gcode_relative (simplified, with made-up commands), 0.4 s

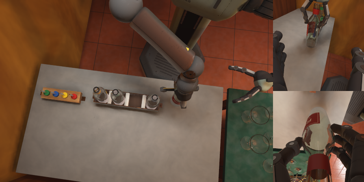R 472 96 207, -4 11 -99, -89 -45 -2, 57, tips 0 -38 145, 23 31 147, 0 37 147, -23 26 146. L 343 287 254, 47 -85 -22, -86 -50 9, 126, tips 0 76 145, 23 -74 147, 0 -74 147, -23 -74 147. Base. Camera 718 -20 1169, -18 -8 -98, -41 91 0

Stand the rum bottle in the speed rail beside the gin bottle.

T1 G91 G1 X-14.4 Y-33.6 Z15.1 A0.2 B0.4 C-16.6 S42.1
